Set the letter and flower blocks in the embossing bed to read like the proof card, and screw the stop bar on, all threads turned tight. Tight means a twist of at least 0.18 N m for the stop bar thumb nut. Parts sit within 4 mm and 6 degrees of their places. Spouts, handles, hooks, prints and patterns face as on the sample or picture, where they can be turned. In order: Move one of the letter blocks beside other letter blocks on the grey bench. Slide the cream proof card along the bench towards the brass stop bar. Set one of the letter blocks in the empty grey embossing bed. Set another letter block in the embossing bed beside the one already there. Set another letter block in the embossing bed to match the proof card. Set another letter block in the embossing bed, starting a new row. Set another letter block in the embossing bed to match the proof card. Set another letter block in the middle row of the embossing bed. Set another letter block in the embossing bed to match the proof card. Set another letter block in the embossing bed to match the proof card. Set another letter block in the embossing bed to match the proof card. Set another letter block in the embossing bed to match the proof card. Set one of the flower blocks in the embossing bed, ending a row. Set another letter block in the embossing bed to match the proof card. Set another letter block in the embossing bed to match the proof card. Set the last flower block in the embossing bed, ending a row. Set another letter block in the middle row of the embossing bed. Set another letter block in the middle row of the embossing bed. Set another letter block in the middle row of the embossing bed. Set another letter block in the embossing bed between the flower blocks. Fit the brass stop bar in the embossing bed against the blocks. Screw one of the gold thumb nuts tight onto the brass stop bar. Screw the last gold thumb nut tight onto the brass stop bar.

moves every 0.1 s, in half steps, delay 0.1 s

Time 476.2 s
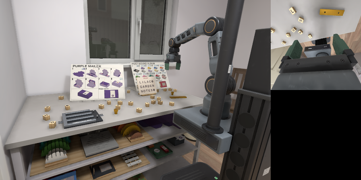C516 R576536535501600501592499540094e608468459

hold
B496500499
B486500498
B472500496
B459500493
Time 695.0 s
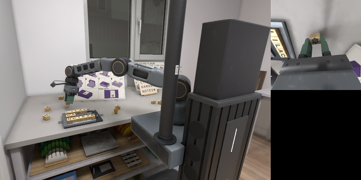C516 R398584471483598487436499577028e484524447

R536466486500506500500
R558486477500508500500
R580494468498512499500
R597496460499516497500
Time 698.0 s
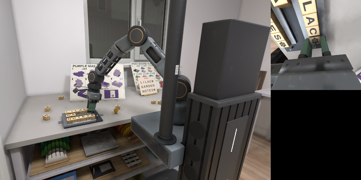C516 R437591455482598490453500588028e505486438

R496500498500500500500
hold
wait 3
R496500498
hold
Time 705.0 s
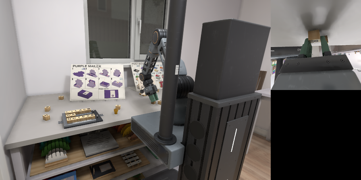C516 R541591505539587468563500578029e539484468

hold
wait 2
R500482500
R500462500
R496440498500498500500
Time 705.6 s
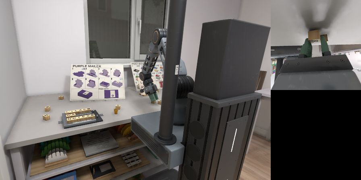C516 R541589505539587469563500578028e539483467

R491434496500496500500
R476450486502492501500
R458476473501488503500
R435494460500482504500
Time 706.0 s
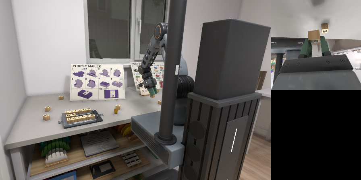C516 R538578503540587471559500580028e540477460

R416502448502476505500
R401504439502472505500
R394504433501470507500
R391504432501468507500
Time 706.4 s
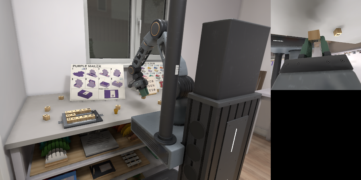C516 R522578493541589478546500589028e534475452

R388504433502466505500
R388502433503466504500
R388502433501468503500
R388500433501468503500
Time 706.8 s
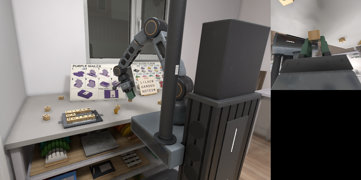C516 R500578479542590490524500597028e525475445

R389500435499468502500
R388500433500466500500
R388500433501466498500
R386498432501466498500
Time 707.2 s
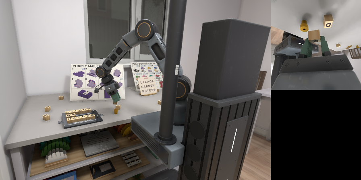C516 R473578464543590502497499600028e514479438

R387496434501468498500
R385496434502466496500
R390496434501468494500
R397498437501470494500
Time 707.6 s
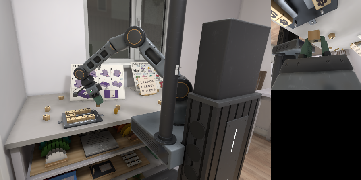C516 R450577450544589514473498596028e501488431

R405500443500472496500
R423506456500478496500
R442512468500484496500
R464518483501490498500
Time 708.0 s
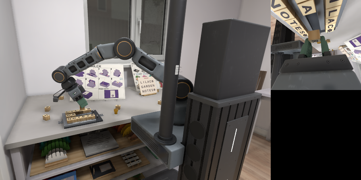C516 R433577439544587521458499591028e489501424

R484518492500494500500
R494514499
R498510499
hold
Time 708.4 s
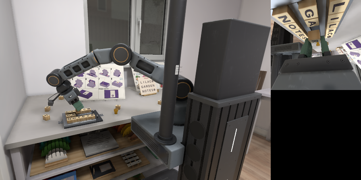C516 R428581437544587524453500588028e485507422

R502500501
hold
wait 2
R501508503
R503516504
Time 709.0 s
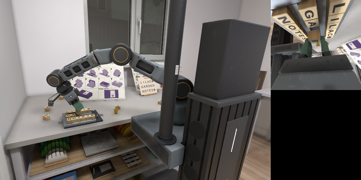C516 R428581437544587524453500588028e485507422

R505522504
R503524504
R501524503
R500522500
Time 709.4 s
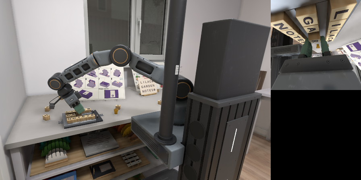C516 R429586438544587524453500588028e485508423

R500516500
R500514500
R496506498
R491502496
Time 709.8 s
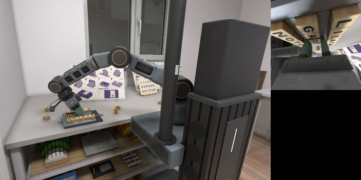C516 R429589437544587524453500588028e484510423

R491502496
R495500497
hold
hold
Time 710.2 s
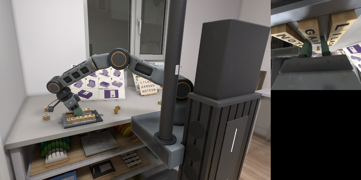C516 R427589437544587524453500588028e483512422

hold
R500500500500500500510
R500500500500500500507
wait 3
R500500500
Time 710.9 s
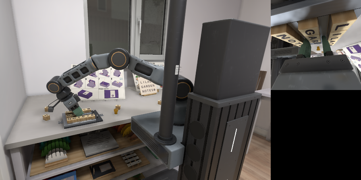C516 R427589437544587524453500588035e483512422

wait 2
R500488500
R500476500
R502464501502502501500
R505460504504506502500
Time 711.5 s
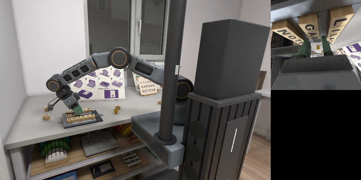C516 R427586437544587524453500588035e483511422

R514472511505516507500
R524486518509528513500
R537500529513542520500
R546504538517554524500
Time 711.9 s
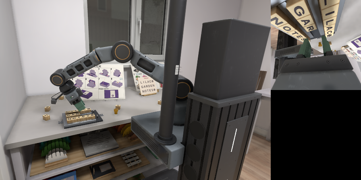C516 R431581439541588522467492594035e487504423

R554506544520564527500
R558506546519570529500
R560506547517572530500
R560504547515574529500
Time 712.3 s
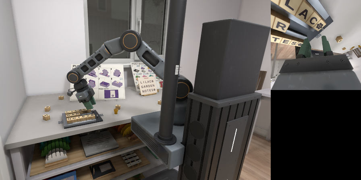C516 R442583448532593517516477596035e496492428

R560502547512576526500
R558502546510578525500
R558502546508576524500
R558500546507576523500
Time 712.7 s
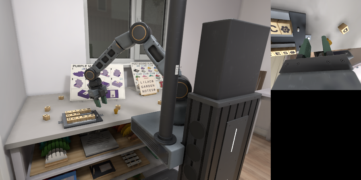C516 R455584458520597510568479570035e507483433

R558498546503576521500
R556498545501578521512
R552500543498574517500
R550502540497566516500
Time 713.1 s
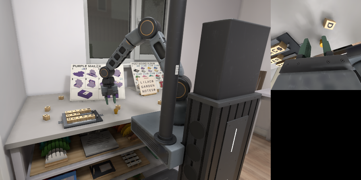C516 R466583466510599505595489529035e517477437

R541506531497552512500
R529510523498540508500
R515516514498524504500
R508518506499512502500
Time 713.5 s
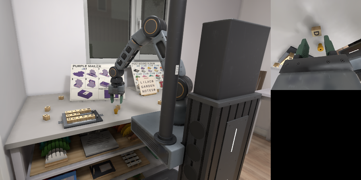C516 R475585474501600500599499487047e523475440

R504514502
R502510501
hold
hold
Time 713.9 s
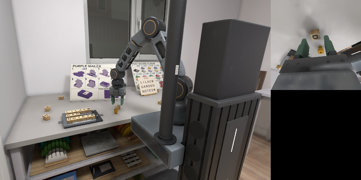C516 R475588474500600500599500484047e523475442

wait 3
R498506499499498502500
R498512499
R500518500500498500500
R501520498
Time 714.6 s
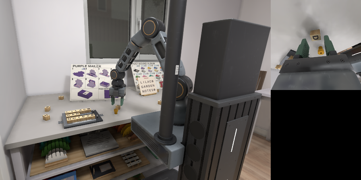C516 R475589474500600500599500485047e522476442

R501520498
R500516500500500500476
R502510501
R500506500
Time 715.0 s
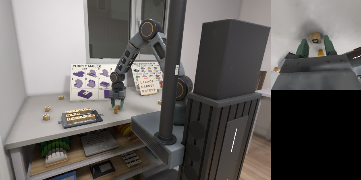C516 R475593474500600500599500485047e520478444

R500504500
hold
hold
hold
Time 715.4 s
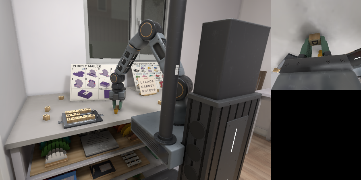C516 R475594474500600500599500485028e519478444

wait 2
R500480500
R500460500
R499440497500498500500
R495434496500494500500
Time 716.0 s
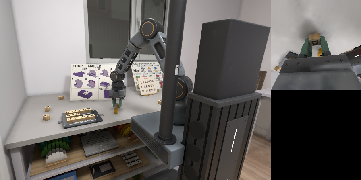C516 R475590474500600500599500485028e521476443

R488448492500482500500
R481472484500470500500
R467490475500454500500
R460498467500440500500
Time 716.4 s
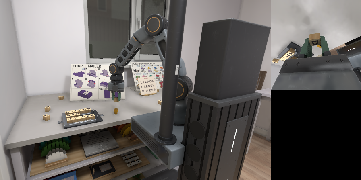C516 R473580472500600500600500497028e526473438

R452500461500430500500
R449498458499424502500
R448498455499422502500
R448500457500422500500
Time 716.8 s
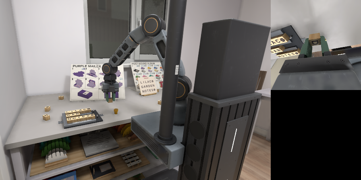C516 R463579464500600500590500545028e522474436

R446500456500420500500
R448500457500422500500
R448498457499422502500
R448498457499420502500
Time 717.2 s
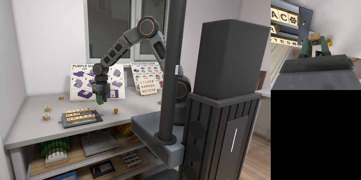C516 R452579455500600500551500586028e515477433

R447498454500420500500
R446498456500422500500
R451502459500426500500
R457504464499434502500
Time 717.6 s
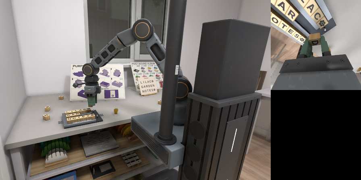C516 R441579446500600500496500600028e509481430

R465508472499446502500
R475514479500460500500
R486518489500478500500
R494516495500490500500
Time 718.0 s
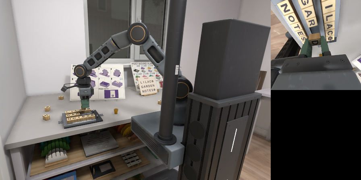C516 R433580440500600500457500590028e503485428

R498514499
R498508499
R500504500
hold
